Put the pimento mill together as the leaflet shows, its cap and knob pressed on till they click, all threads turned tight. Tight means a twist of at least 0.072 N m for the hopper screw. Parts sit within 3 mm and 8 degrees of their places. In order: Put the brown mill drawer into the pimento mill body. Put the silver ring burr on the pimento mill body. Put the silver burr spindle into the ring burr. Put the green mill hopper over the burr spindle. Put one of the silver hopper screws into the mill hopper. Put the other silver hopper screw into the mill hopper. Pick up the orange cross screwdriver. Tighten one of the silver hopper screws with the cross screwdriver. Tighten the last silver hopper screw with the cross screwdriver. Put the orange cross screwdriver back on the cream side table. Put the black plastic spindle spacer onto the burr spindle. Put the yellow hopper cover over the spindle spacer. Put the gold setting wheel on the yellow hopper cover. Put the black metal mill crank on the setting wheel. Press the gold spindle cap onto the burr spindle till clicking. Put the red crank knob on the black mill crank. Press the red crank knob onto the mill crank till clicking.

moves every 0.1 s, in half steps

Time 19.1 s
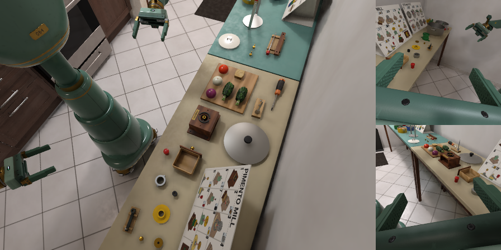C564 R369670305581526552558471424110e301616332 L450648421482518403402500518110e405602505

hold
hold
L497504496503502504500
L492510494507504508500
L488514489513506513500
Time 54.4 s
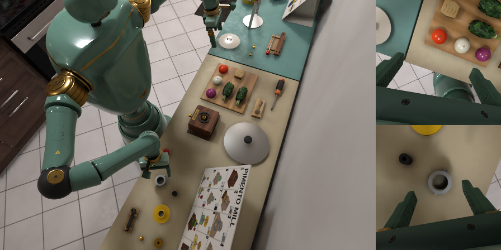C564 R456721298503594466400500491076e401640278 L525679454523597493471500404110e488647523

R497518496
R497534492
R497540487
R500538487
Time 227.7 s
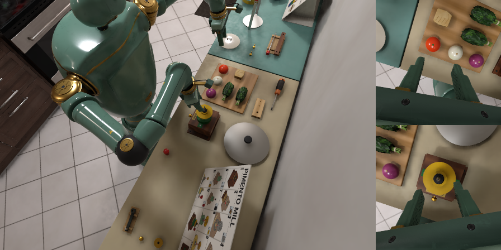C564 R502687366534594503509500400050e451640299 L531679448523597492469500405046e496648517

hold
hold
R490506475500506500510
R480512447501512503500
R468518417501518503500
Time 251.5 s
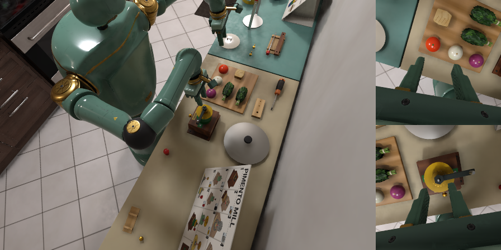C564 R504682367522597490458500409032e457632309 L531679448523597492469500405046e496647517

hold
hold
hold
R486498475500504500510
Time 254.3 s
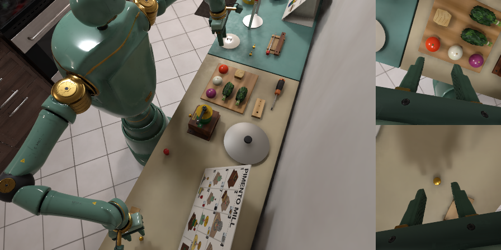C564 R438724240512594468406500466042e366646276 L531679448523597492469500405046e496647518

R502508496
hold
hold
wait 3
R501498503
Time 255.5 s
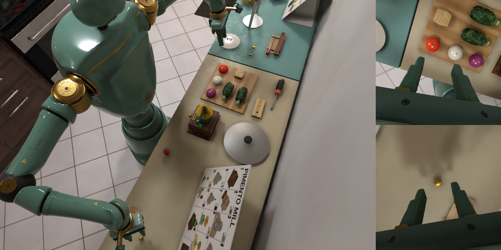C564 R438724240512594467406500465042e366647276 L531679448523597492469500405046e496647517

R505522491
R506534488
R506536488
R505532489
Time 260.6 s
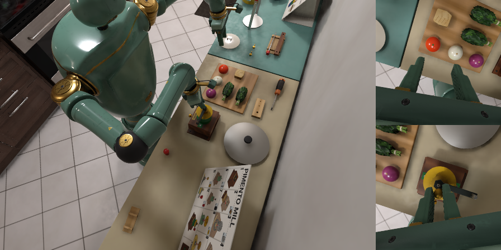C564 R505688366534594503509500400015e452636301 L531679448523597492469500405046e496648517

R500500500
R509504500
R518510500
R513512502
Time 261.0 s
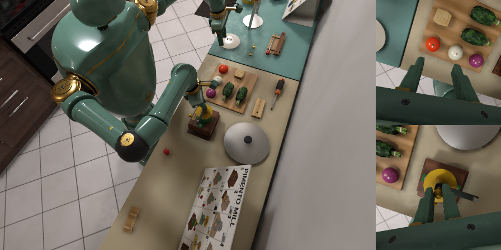C564 R507689366534594503509500400015e453637301 L531679448523597492469500405046e496648517

R504510502
R500510500
R498512499
hold
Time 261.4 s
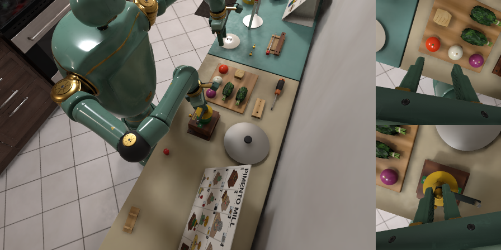C564 R507692366534594503509500400015e453638302 L531679448523597492469500405046e496647517

hold
hold
R499502502
R500506500
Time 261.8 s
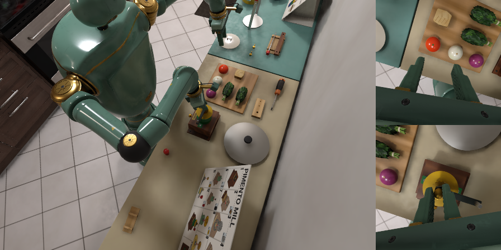C564 R508693366534594503509500400015e453639302 L531679448523597492469500405046e496647517

R500510500
R497512501
R497518501
R500520500
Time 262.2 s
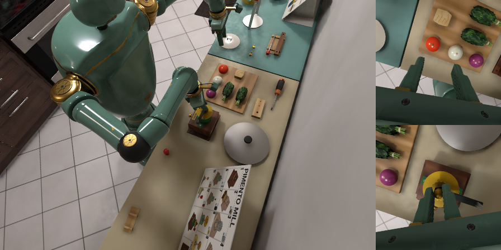C564 R508693366535594503509500400015e453639302 L531679448523597492469500405046e496647517

R500520500
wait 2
R498514499
R498508499
R500504500
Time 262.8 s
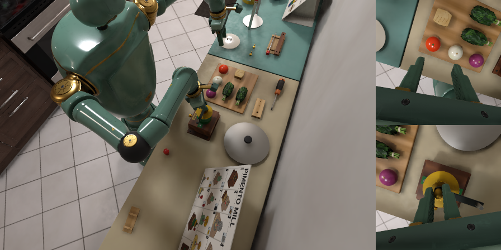C564 R508694366535594503509500400015e453640302 L531679448523597492469500405046e496648517

R500498500
R498494499
R498490499
hold
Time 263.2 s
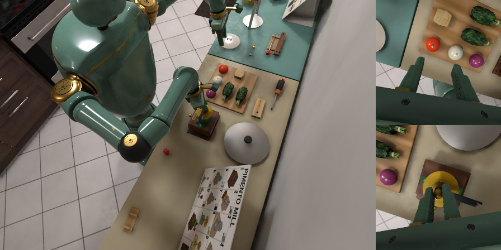C564 R508693366534594503509500400015e453639302 L531679448523597492469500405046e496648517

hold
hold
R500502500
R500506500
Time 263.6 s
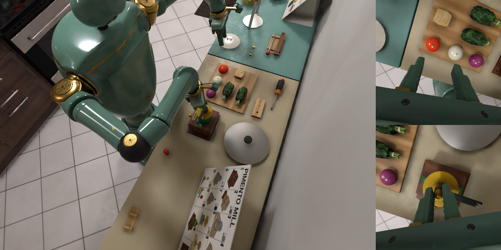C564 R508693366534594503509500400015e453639302 L531679448523597492469500405046e496647517

R499506502
hold
R498502499
hold
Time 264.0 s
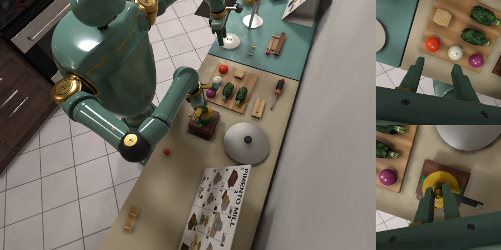C564 R508693366534594503509500400015e453639302 L531679448523597492469500405046e496647517

hold
hold
R499502502500500500515
hold
hold
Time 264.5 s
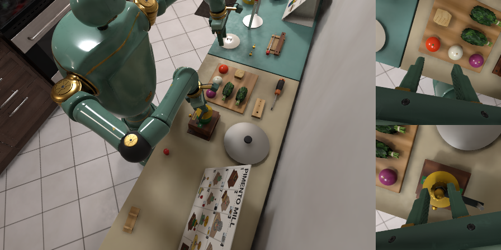C564 R508694366534594503509500400030e453640302 L531679448523597492469500405046e496648517

R498498499
R496490498
R491474500
R485458499
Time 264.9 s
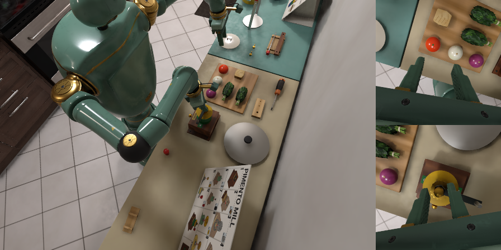C564 R507691366534594503509500400030e453638301 L531679448523597492469500405046e496648517

R480448499
R481448497
R483458498
R489472499
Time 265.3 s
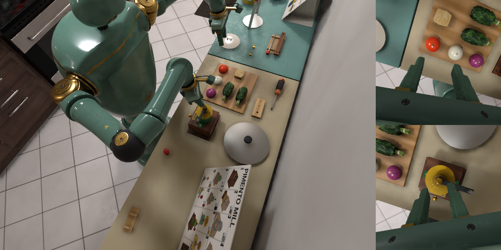C564 R503681366535594503509500400030e451632300 L531679448523597492469500405046e496647517

R496488500
hold
hold
hold
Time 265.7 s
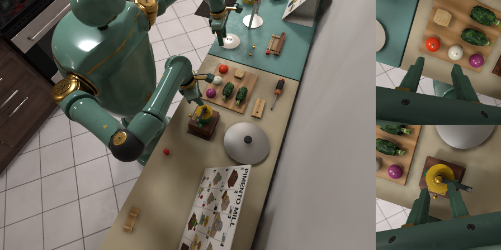C564 R503680366534594503509500400030e450631300 L531679448523597492469500405046e496648517

R484500478501506503500 L486506479500506500506
R470498453501512503500 L472514454500514500500
R455498426503518504500 L456524428499520502500
R443500408502522505500 L444530411499526502500
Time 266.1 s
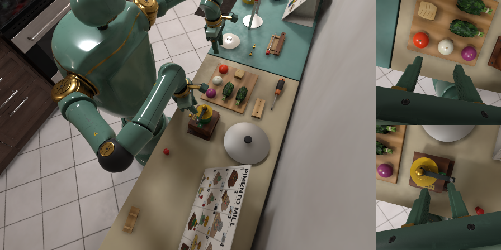C564 R495680354532595501499501400030e443631293 L524683436521597489459499409052e501651512

R437500399502526505500 L440532402499530502500
R435498398502526505500 L440532402497530501500
R435498398501526507500 L438532401495528502500
R435498398499526506500 L438532401496528500500
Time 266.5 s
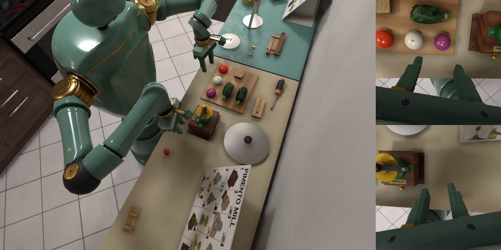C564 R481680332528596496480502402030e423632279 L511690415518597483440497420052e513658495

R435498398499526506500 L440532402496530500500
R435498398499528506500 L438532401496530500500e528518400
R435500398500528504500 L439532399496530500500e525504398
R435500398500526504500 L441532400494530499500e518502399
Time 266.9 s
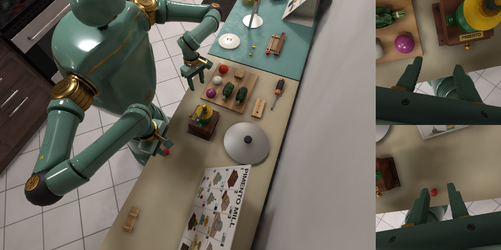C564 R467680310524597491460502408030e399634273 L498698393514596478423496436052e519662472

R437498399498526504500 L440532402494528499500e510500400
R441498405498526504500 L440532402495528497500e502496398
R451498424498520504500 L440532402493530496500e493496398
R466498447498514504500 L441532400493530496500e489494402
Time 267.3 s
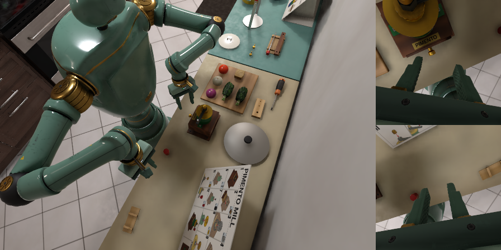C564 R456679292521597488446501416030e379638273 L484705372511595472411497454052e520661449

R485498472 L442532401493528496500e480500402
R496498491 L442532401493528496500e474500406
L441532400493530496500e467502409
L441530400493530496500e459510417
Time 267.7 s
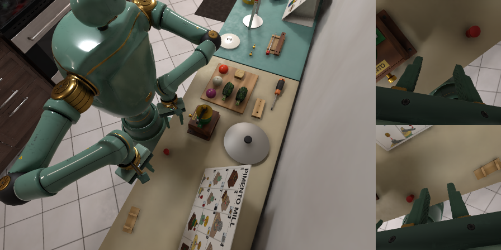C564 R455679290520597487444500417030e377638274 L471712350507594467403498475052e514661428

L441530403491528495500e452518422
L447530410491526495500
L464532435495518497500
L482528460496508500500
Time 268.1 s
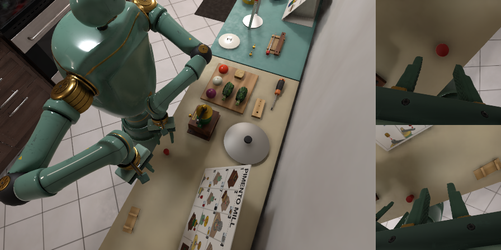C564 R455679290520597487444500417030e377638274 L461719334504593463400500491052e504665413

L494518481
hold
L502500501498500499500
hold
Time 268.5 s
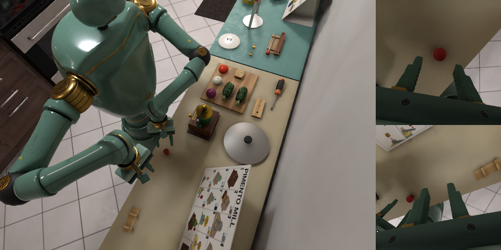C564 R455679290520597487445500417030e377638274 L461721332504592461400500491052e502666411

hold
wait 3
L503498499
hold
hold
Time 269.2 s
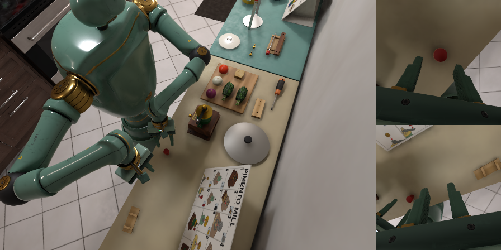C564 R455679290520597487444500417030e377638274 L461721332504592461400500491052e502666412

hold
L496516491
L494534481
L496542478
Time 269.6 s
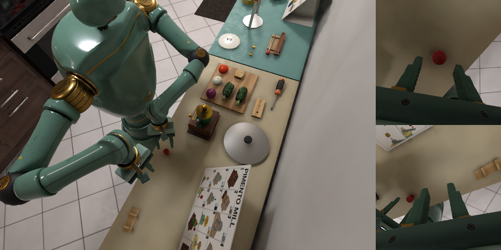C564 R455679290520597487444500417030e377638274 L461724330504592461400500491052e500668410

L498542481
L500534487
L500522491
L500512496
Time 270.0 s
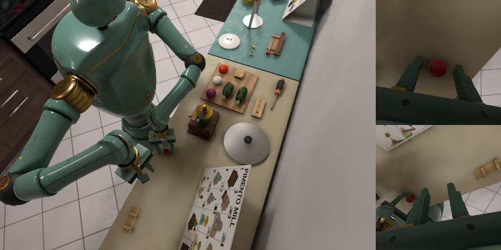C564 R455679290520597487444500417030e377638274 L461732327504592461400500491052e497673409

hold
hold
hold
L502498501499500502460
L500498500499500502460
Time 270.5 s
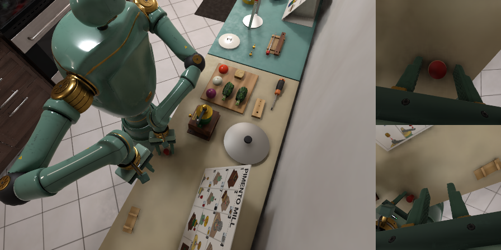C564 R455679290520597487445500417030e377638274 L461732326503592461400500491043e497673409

L499500502500500500460
L499500502500500500490
L499488502500500500490
L501470503500500500490
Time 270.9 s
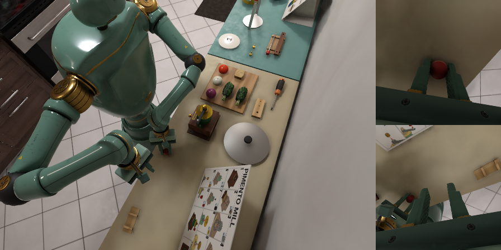C564 R455679290520597487444500417030e377638274 L461731326503592461400500491026e497673409

L504444511
L511420523500496500500
L522406540500494500500
L534404557502490501500
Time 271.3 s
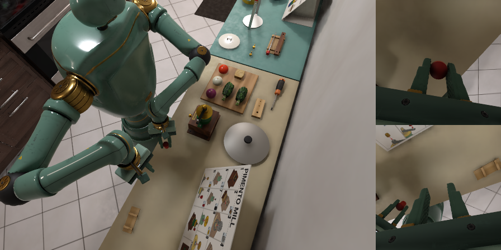C564 R455679290520597487445500417030e377638274 L463716331504592460401500489026e504663412

L546408568502488501500
L557414569503486499500
L570420565503484499500
L583426558502484501500e539460574
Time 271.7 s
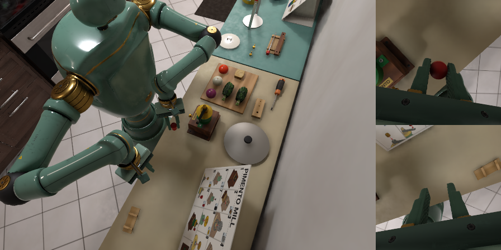C564 R455679290520597487445500417030e377638274 L475697346508592461402500479026e514651425

L595432548502484501500
L601440535500484500500
L585462523501486498500
L554494512501492498500
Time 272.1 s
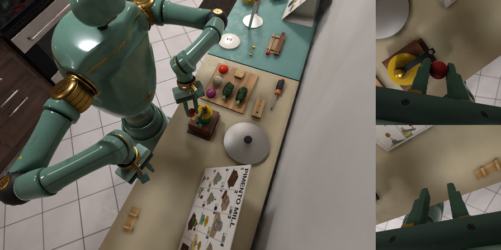C564 R455679290520597487445500417030e377638274 L495685354512592463405499468026e520645439

R498500499 L525510504500496500500
hold
hold
hold
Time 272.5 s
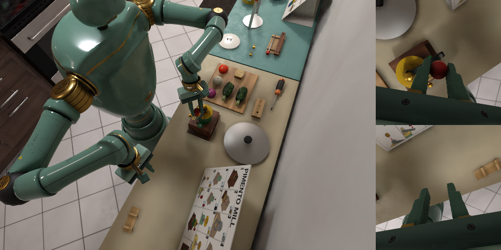C564 R455679290520597487444500417030e377638274 L498686354512592463406499466026e520646440

L500500500
L501500498
L501502489501500498500
L503504481
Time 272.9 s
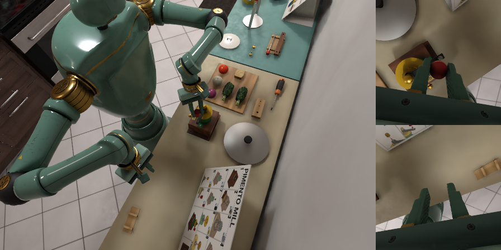C564 R455679290520597487444500417030e377638274 L499687352513592463406500466026e520646439

L503504477
L505504478
L503506486
L500510496
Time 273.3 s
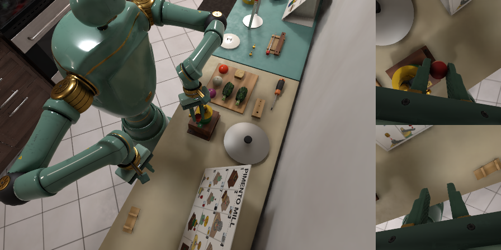C564 R455679290520597487444500417030e377638274 L499688348513592463406500466026e519646435

L499512502
L499512502
L500510500
L500510500
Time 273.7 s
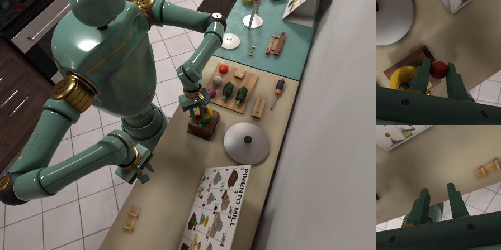C564 R455679290520597487445500417030e377638274 L499691348513592463406500466026e519648436

hold
hold
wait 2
L500504500
L502508501
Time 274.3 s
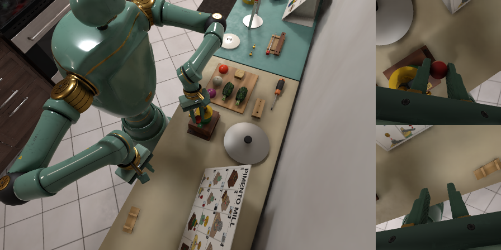C564 R455679290520597487444500417030e377638274 L499692348513592463406500466026e519648436

L502508501
L502506501
hold
L499500502
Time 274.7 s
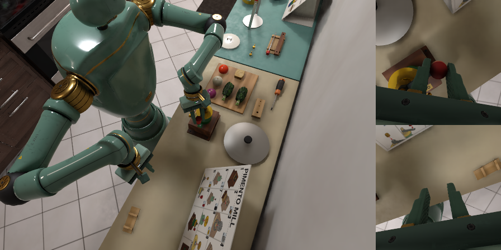C564 R455679290520597487444500417030e377638274 L500693348513592463406500466026e519649436

hold
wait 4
L499500502
hold
hold
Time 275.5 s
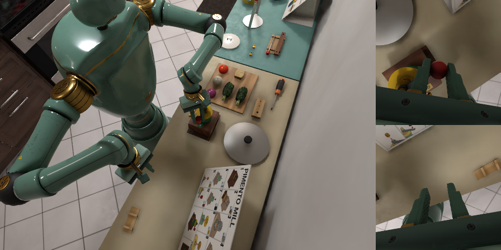C564 R455679290520597487444500417030e377638274 L500693348513592463406500466026e519649436

R499500502500500500536 L499500502500498500518
hold
hold
R500498500
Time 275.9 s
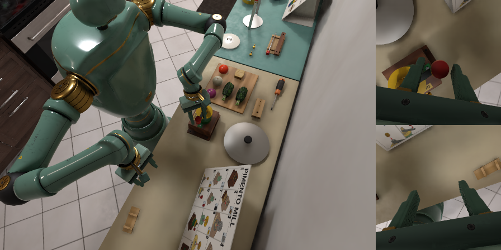C564 R455679290520597487445500417066e377638274 L500694349513592463406500465044e519649436

L499494502
L495478509
L494458517
L492448521
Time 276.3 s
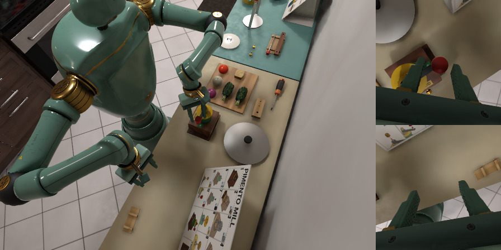C564 R455679290520597487444500417066e377638274 L499689350514592463406500465044e519647437

L494448529500498500500
L508466555504490502500
R502500505503500499500 L525486584506480505500
R514506521514498494500 L536494606505472507500
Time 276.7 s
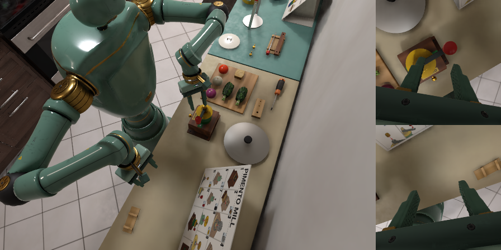C564 R455679290520597488445501417066e377638274 L501682362515593466409499458044e522642447

R528514537528494485500 L541496617505468507500
R544522558545490478500 L541496622505466507500
R557526574561488473500 L540496621508466506500
R565524584569486470500 L540498621508466506500
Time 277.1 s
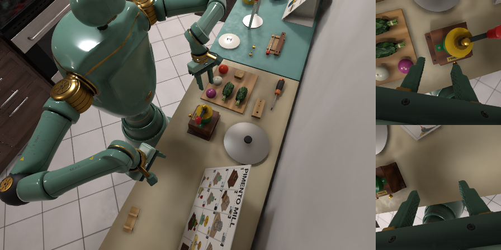C564 R464684302533592519453534419066e376641274 L510681387518595473422497438044e522641470

R567522585572486469500 L541498622506466505500
R564520586572486469500 L540498624507466504500
R563520584572486469500 L541496622507466504500
R563518579572486469500 L541496622507466504500
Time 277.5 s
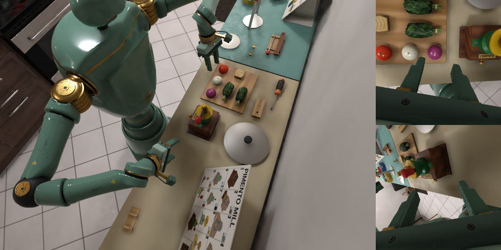C564 R478689320545561566473579445066e382648273 L519680413520596481440497420044e514641495

R562516576572486469500e568568503 L541496622505466503500
R560516573569486470500 L541496622506466501500
R553514567563488474500 L538496616504468500500
R539510556545492482500 L530496591504474500500
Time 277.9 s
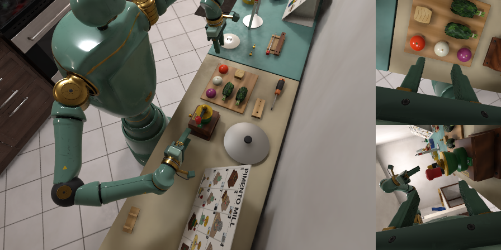C564 R491692336543512589495599489066e398665275 L528679439523597489461498408044e500641514

R526504542523498489500 L521498565504482500500
R513500522510500494500 L511500535
L503500513502496501500
hold
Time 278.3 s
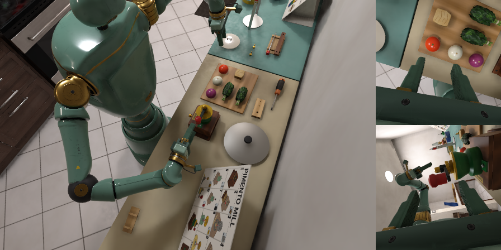C564 R494693341542500591500600500066e403672278 L531679448523597492469500405044e495641519

hold
R507498513
R515496528
R519498537
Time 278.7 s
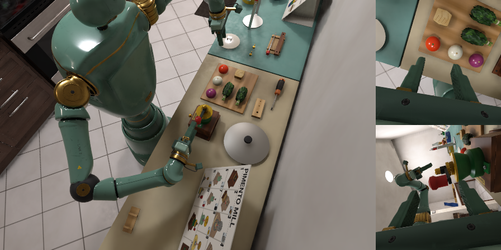C564 R496693344542500591500600500066e405672279 L531679447523597493470500405044e495641519

R519500541
R516498535
R510498525
R504500513
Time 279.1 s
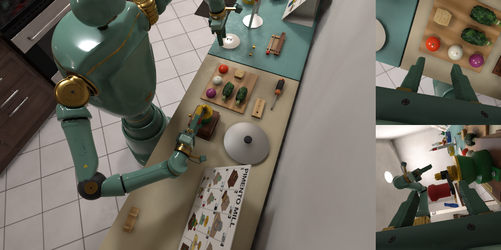C564 R500692351542500591500600500066e410674280 L531679447523597493470500405044e495641519

hold
hold
hold
R499498502500500500460
R500498504500500500460
